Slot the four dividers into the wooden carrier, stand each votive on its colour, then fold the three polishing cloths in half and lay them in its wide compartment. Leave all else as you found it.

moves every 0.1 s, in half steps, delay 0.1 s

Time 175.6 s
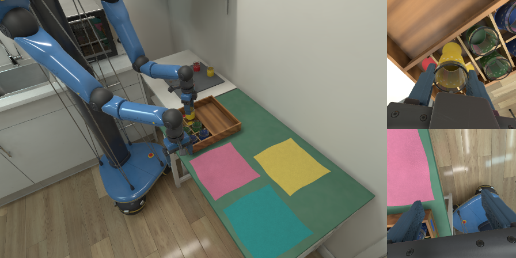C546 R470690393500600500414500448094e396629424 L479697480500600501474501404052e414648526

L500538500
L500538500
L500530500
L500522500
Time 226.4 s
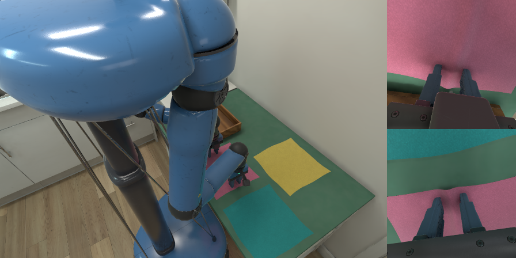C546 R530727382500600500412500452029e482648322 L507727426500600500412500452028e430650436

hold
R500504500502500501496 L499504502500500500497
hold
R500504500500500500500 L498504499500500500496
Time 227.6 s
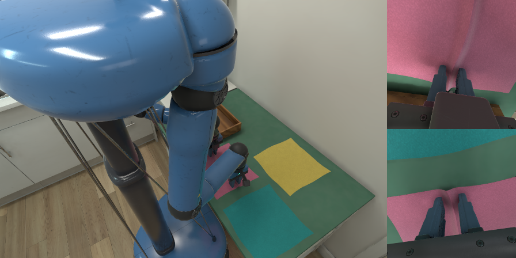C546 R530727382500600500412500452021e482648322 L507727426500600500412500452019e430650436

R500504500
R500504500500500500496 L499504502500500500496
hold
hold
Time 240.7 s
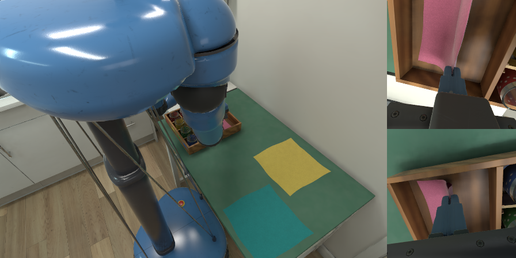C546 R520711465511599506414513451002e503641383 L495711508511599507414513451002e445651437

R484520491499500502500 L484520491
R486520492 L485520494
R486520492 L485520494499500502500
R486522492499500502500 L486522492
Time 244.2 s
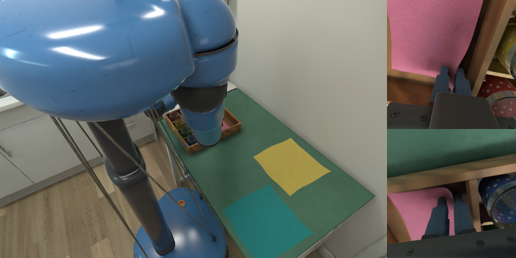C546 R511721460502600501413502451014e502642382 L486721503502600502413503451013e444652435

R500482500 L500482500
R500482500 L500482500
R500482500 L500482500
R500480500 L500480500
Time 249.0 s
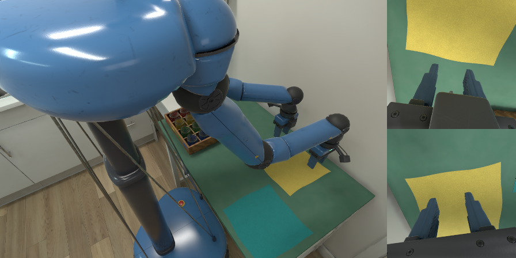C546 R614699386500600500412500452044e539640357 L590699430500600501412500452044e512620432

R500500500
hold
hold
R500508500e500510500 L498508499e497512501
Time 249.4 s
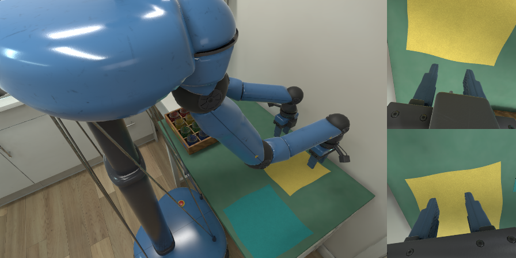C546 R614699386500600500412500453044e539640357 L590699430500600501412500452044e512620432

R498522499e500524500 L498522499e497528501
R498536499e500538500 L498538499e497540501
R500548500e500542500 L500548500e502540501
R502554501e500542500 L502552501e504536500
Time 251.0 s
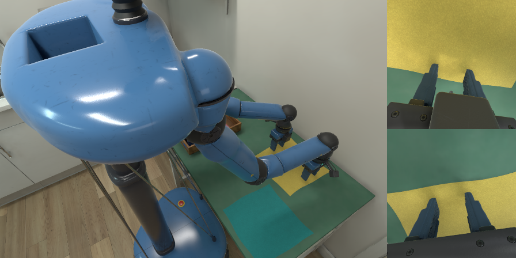C546 R614722386500600500412500453044e539663357 L590723430500600501412500452044e512644432

R498516499 L500512500
R499518497 L500514500
R499516497 L501514498
R498512499 L500512500
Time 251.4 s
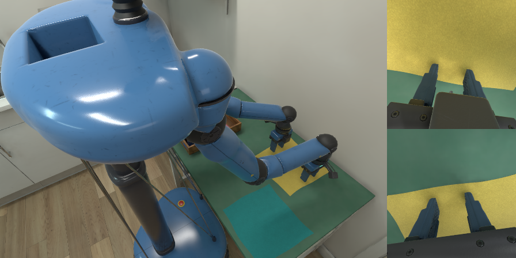C546 R614725386500600500412500453044e539664357 L590725430500600501412500452044e513643432

R498510499 L500508500
R500510500 L500508500
R500508500 L500508500
L500506500
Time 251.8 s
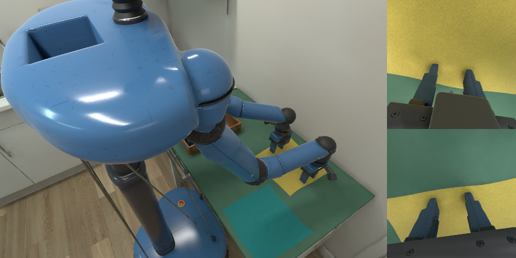C546 R613727386500600500412500453044e539664357 L590727430500600501412500452044e515641432

hold
hold
R500506500500500500493 L500506500500502500493
hold
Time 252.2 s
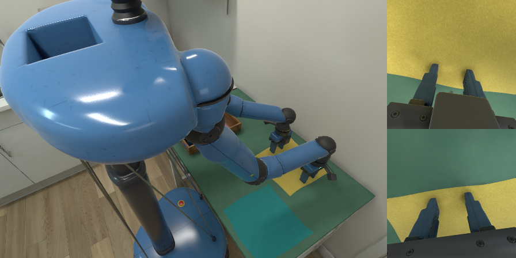C546 R613727386500600500412500453044e539663357 L590727430500600501412500452044e515641432

L500506500500500500493
hold
hold
hold
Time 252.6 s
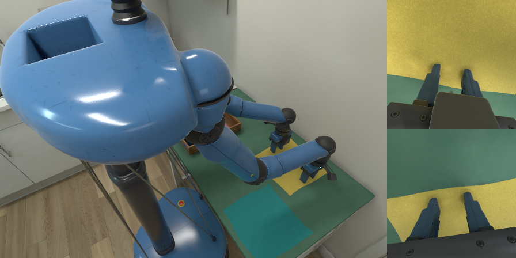C546 R613727386500600500412500453042e539663357 L590727430500600501412500453038e515641432

R500506500500500500496 L500506500500500500496
hold
hold
hold
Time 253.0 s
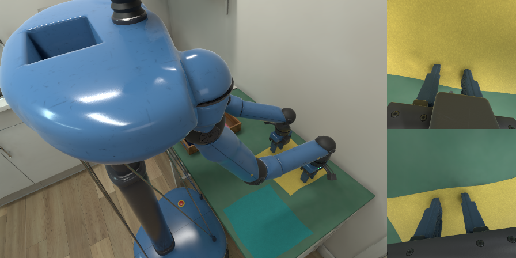C546 R613727386500600500412500453034e539664357 L590727430500600501412500453035e515641432

hold
hold
R502506501502500501494 L500506500498500499494
hold
L499506502500500500500
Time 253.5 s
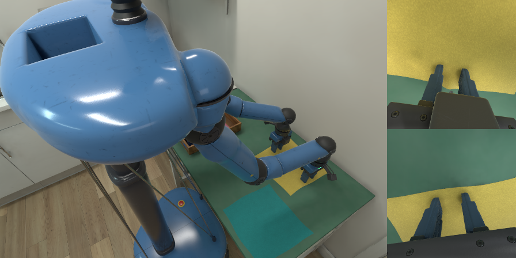C546 R613727386500600500412500453033e539664357 L590727430500600500412500453029e515641432

hold
R500508500500500500496 L500506500500500500496
hold
hold
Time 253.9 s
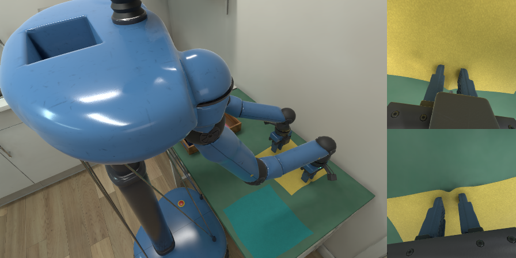C546 R613727386500600500412500453025e539664357 L590727430500600500412501453025e515641432

hold
R502508501500500500494 L501506503500500500494
hold
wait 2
R500508500500500500495 L500506500500500500496
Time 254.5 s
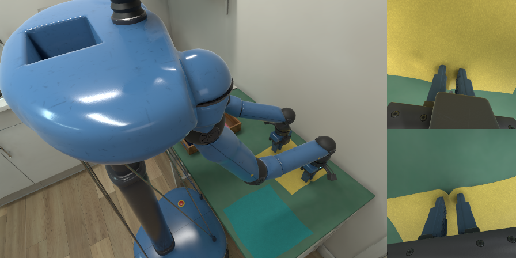C546 R613727386500600500412500453020e539663357 L590727430500600500412501453020e515641432

hold
hold
hold
R502506501500500500495 L499506502500500500494
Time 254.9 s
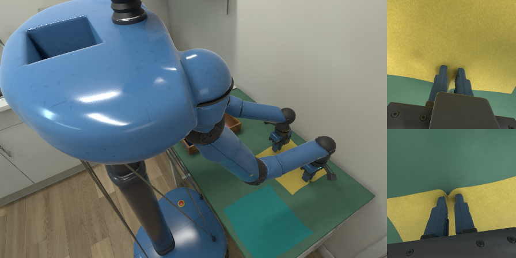C546 R613727386500600500412500453016e539664357 L590727430501600500412501453016e515641432

hold
L499506502
hold
R500508500500500500497 L499506502500500500497
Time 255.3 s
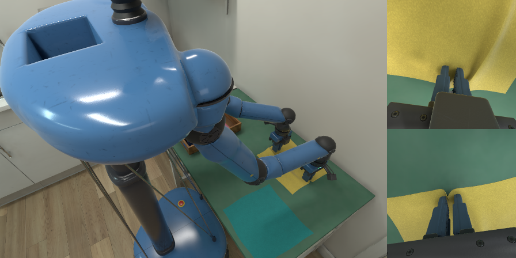C546 R613727386500600500412500453011e539664357 L590727430501600500412501453011e514642432

R500508500500498500497 L499506502500500500497
hold
hold
R502506501502500501495 L499506502501500503495
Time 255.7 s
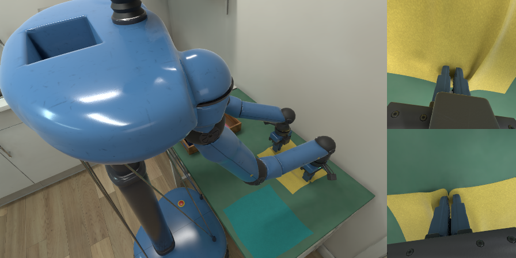C546 R613727386501600500412500452008e539664357 L590727429501600500412501453010e514642432

L499506502501500503495
L500506504500500500500
hold
hold
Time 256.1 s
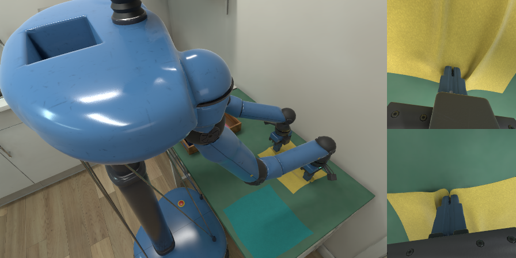C546 R613727386500600501412500452002e539664357 L590727429500600500412501452002e515641432

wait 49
R503504499 L498502504e500496500
R503492499e500484500 L498492504e500484500
R503474499e500470500 L499474502e502468501
R501456498e500460500 L499456502e497462501
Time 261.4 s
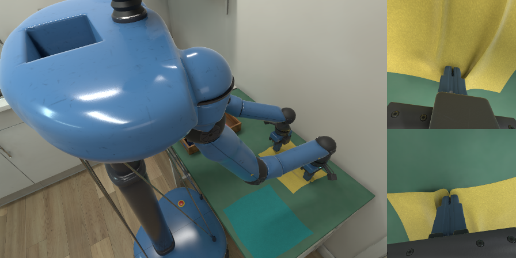C546 R613726386500600501412500452002e539662357 L590726430500600500412500452002e515640432

R499444497498502499500e498458499 L497444503e493466501
R497448497e500460500 L495448502e494466499
R499456497e500460500 L497456501e498460499
R503460499e500460500 L499460502e502458501
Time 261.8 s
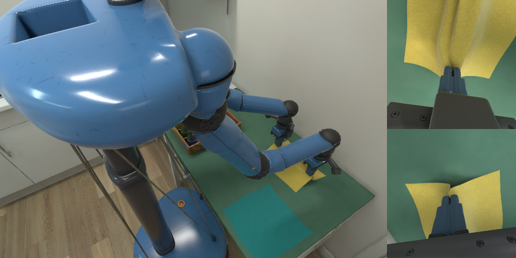C546 R613716386500600500412500452002e539653357 L590715430501600500412501452002e513632432

R503462499e500460500 L499464502e503456499
R501462498e500460500 L499462502e503456499
R501466498e500460500 L499464502e504452500
R501478498e500466500 L497478501e509456500
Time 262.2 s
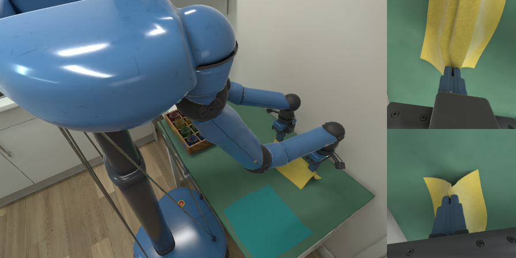C546 R613707386500600500412500452002e539644357 L590707430500600500412500452002e514623432

hold
hold
hold
hold
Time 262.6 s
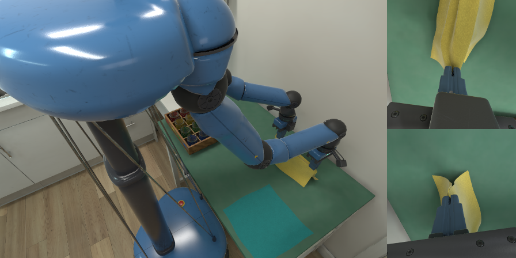C546 R613704386500600500412500452002e539640357 L590704429501600500412501452002e515617432

hold
hold
R499494497 L497494501
R500490500 L497490501
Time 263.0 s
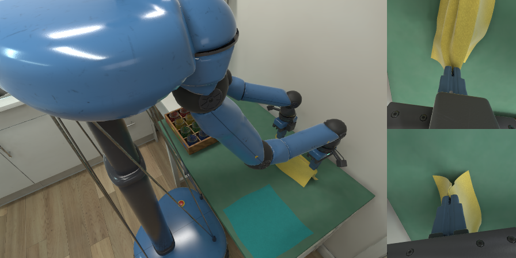C546 R613704386500600500412500452002e539640357 L590704430501600500412501452002e515617432

R500482500501500498500 L497484501
R498474499 L497478503503500499500
R495468498502500496500 L495468502503500497500
R494462499 L490462502
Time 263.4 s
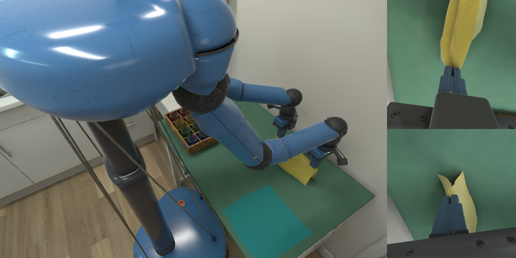C546 R613702386501600501412501452002e538640357 L590701430501600500412501452002e512621432

R488458501502500496500 L485460504502500496500
R483460504502500495500 L482464507502500495500
R478466506501498494500 L474468508504500495500
R474468508501498494500 L470470509504498495500
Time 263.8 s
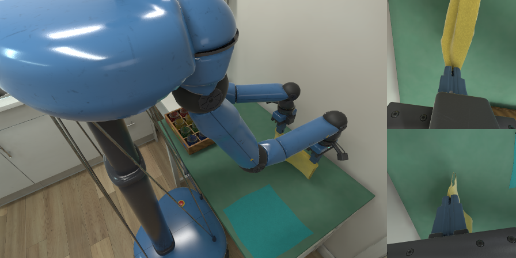C546 R610693387504600503412505452002e534642356 L587693430505600502412505452002e504628432

R470472509502500495500 L467474511504498495500
R469474510502500495500 L467476511504498495500
R469476510502498495500 L467476511504498495500
R470476509502498495500 L467478511503500497500
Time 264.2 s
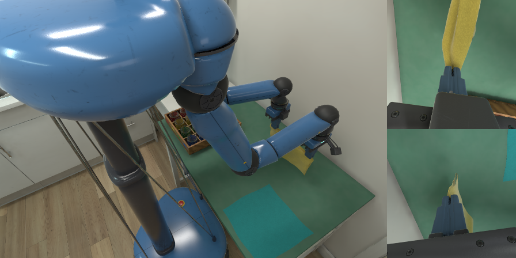C546 R604687389508600505413510452002e528645354 L580686432509599505413510451002e495635432

R475480507 L472482509503500497500
R482484505502500496500 L479486508
R489488504 L487490505503498499500
R493494501 L492494503
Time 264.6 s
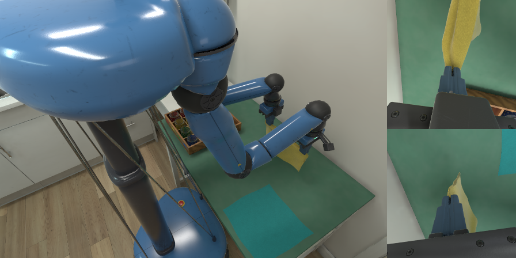C546 R599682391512599507414513451002e523647353 L574682434512599507414513451002e489639433

hold
L499500502500500500500
hold
hold
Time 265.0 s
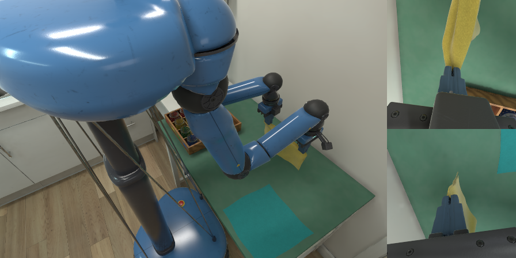C546 R598682391512599507414514451002e522647353 L573681434513599507414514451002e488640433

hold
R501498498
hold
hold
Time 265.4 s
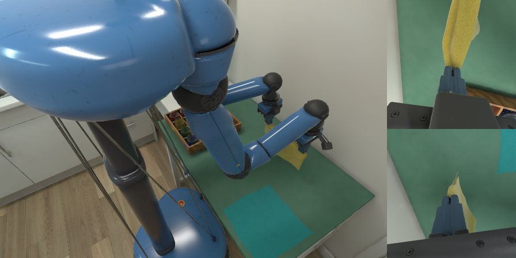C546 R598682391512599507414514451002e522647353 L573681434513599507414514451002e488640433

hold
hold
hold
hold
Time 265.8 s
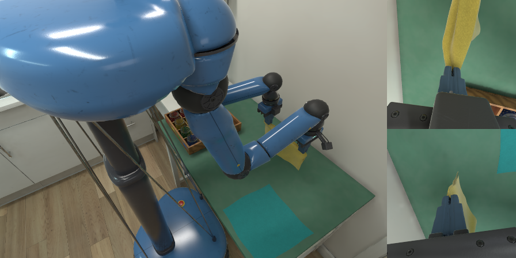C546 R598682391512599507414514451002e522647353 L573681434513599507414514451002e488640433

hold
R497498501 L498500504
R496498505 L494500508
R491498511 L490500513
R486498518 L485500520
R481498524 L480500526
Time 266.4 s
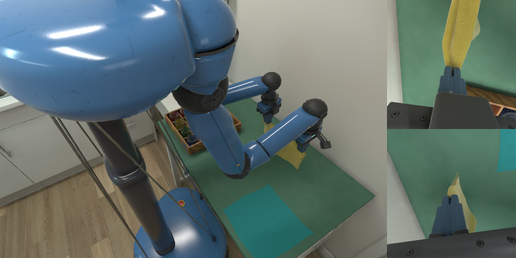C546 R597682393512599507414514451002e522647354 L572681436513599507414514451002e486641433

R476498531 L475500533
R470498537 L472498540
R465498544 L467498545
R464496547 L462500547
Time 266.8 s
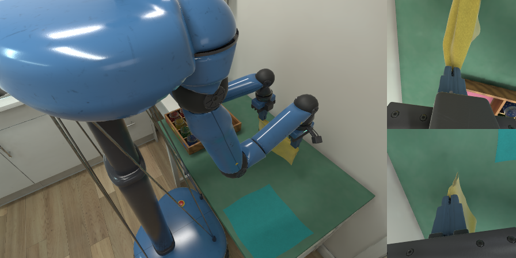C546 R591681399512599507414514451002e520648355 L567681443513599507414514451002e482643436

R461496548 L461500548
R461498548 L463498549
R462498547 L464498547
R461498548 L462498547
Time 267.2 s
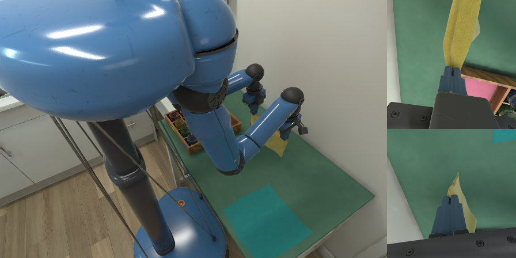C546 R583681410512599507414514451002e517648357 L558681453513599507414514451002e475646439

R461498548 L462498547
R461498548 L464498547
R461498548 L463500549
R463498549 L463500549
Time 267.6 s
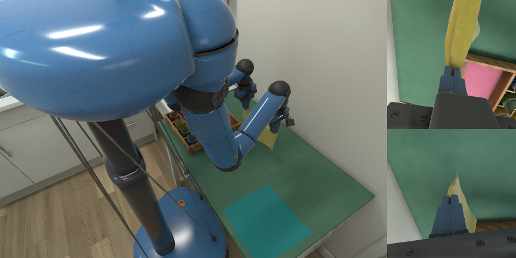C546 R574681421512599507414514451002e516647361 L550680463513599507414514451002e469648441

R463498549501500498500 L464498547
R463498549 L464498547
R462498551 L463500549
R464498552 L465500550
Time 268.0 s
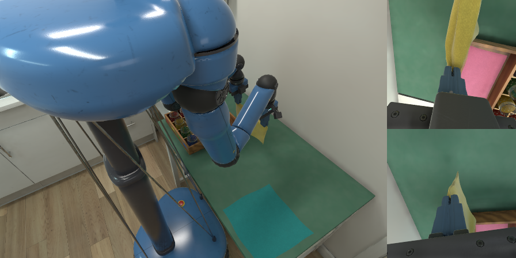C546 R566681431513599507414514451002e514646365 L542680474512599507414514451002e464649442

R465500550 L466500548
R465500550 L466500548
R465498550 L466500548
R464498547 L465500550
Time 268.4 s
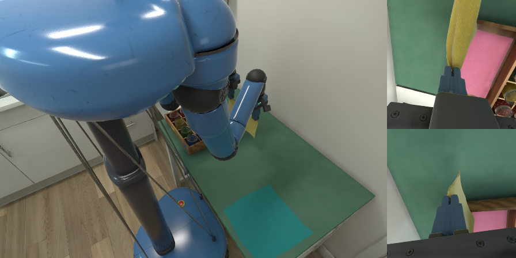C546 R558681443513599507414514451002e514645371 L534681485512599507414514451002e461649444

R465500550 L465500550
R465500550 L466500548
R465500550 L467500549
R466500548 L467500551
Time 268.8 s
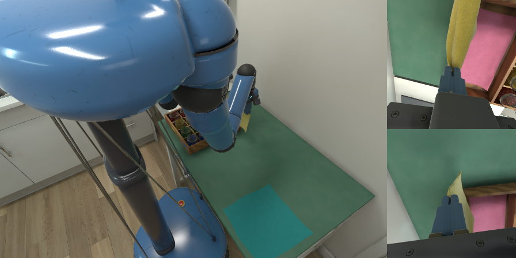C546 R550681453513599507414514451002e513642378 L526681496512599507414514451002e459649446

R466500548 L467500551
R466500548 L466500548502500501500
R469500545 L467500545
R473500541 L472500540
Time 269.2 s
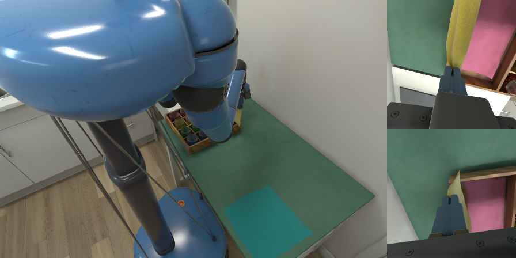C546 R544681463513599507414514451002e511638386 L520681505512599507414514451002e458649449

R476500535 L476500535
R480498526 L481498529
R485498520 L486498522
R490500513 L490500513
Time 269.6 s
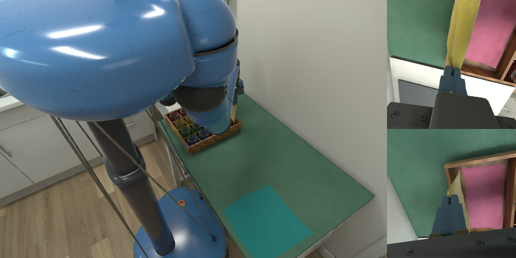C546 R537681472513599507414514451002e510635392 L513681515512599507414514451002e458649452

R494500508 L494500508
hold
hold
hold
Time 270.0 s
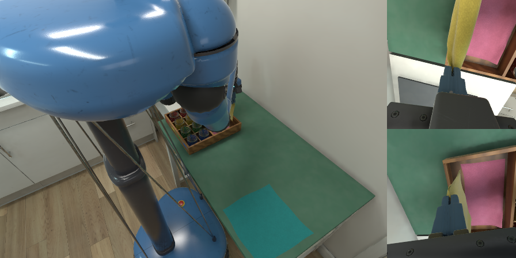C546 R536681474513599507414514451002e510634393 L512681517512599507414514451002e458648453

hold
hold
R501498498
hold
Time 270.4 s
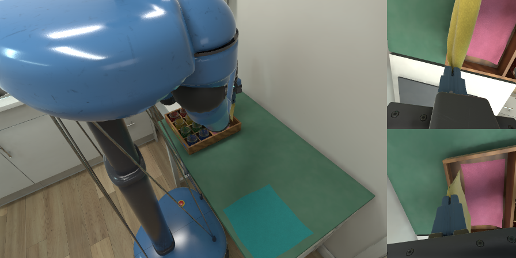C546 R536681474512599507414514451002e510634393 L512681517512599507414514451002e458648453

hold
hold
hold
hold
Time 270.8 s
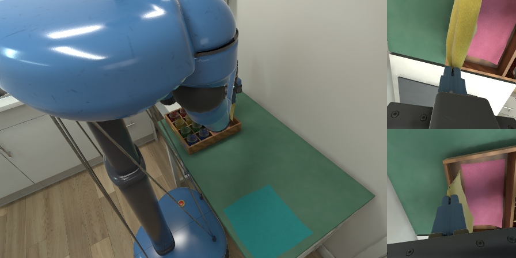C546 R536681474512599507414514451002e510634393 L512681517512599507414514451002e458648453

hold
hold
hold
hold
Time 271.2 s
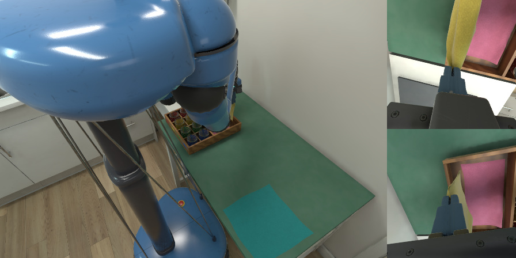C546 R536681474512599507414514451002e510634393 L512681517512599507414514451002e458648453

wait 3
R500502500 L500502500
R502508501 L500508500
R502516501 L499516502
R504522502 L501520503
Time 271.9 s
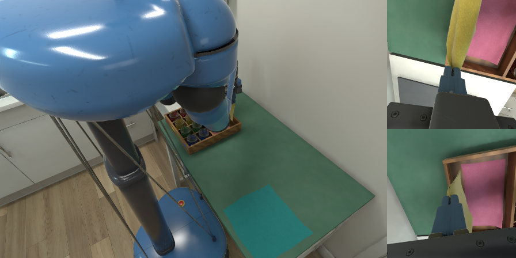C546 R536682474512599507414514451002e510634393 L512682517512599507414514451002e458648453

R504524502 L503522503
R505524502 L504524502
R509524504 L507524503
R511522505 L508524506
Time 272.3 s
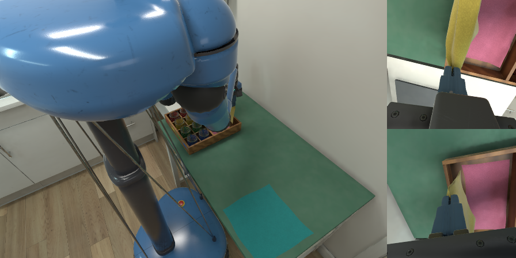C546 R537687475512599507414514451002e510634393 L513687517512599507414514451002e458649452

R513520506 L512520507
R515520506 L514520508
R516520509 L516520509
R512520507 L512518507
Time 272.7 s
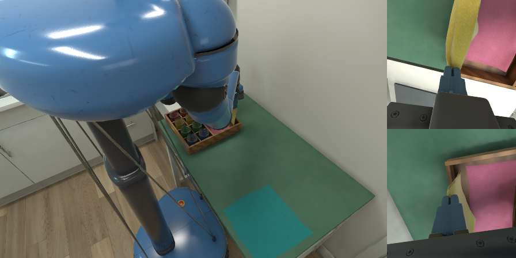C546 R539692476512599507414514451002e512632395 L515691519512599507414514451002e459648453

R504518502 L503518503
R493518495 L493520497
R484518491 L484516491
R481514489 L481512489
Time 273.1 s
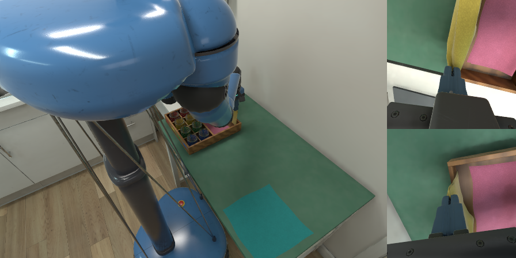C546 R541697477512599507414514451002e512631396 L516697520512599507414514451002e459648453

R480512487 L479512489
R480512487 L479514489
R481512489 L479514489
R480514487 L479512489
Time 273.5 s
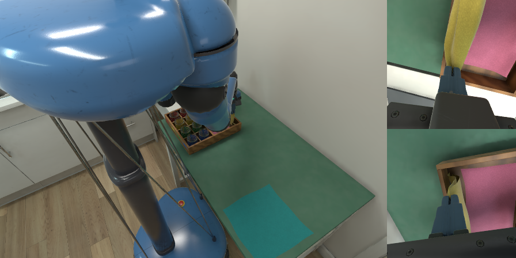C546 R536700475513599507414514451002e510634393 L512700517512599507414514451002e456649450

R480512487 L481510489
R480512487 L479512489
R481514489 L479514489
R481512489 L481514489
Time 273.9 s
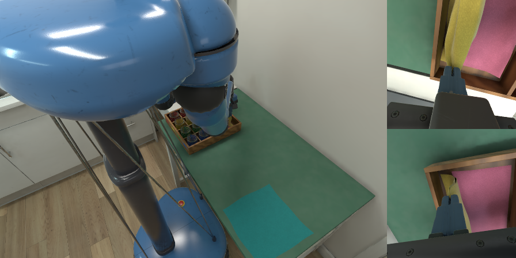C546 R532703472512599507414514451002e508636390 L507703514512599507414514451002e452650446

R481514487499500502500 L483514490
R481516487 L481514489
R481516489 L481516489499500502500
R481516489 L480516491
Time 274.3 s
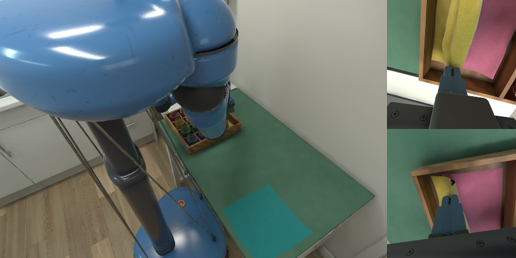C546 R527706469512599507414514451002e506638387 L503706512512599507414514451002e450651443

R481516489499500502500 L481516489
R483516490 L481516489
R483516488497500501500 L483518490499500502500
R483518488497500501500 L483518490498500504500
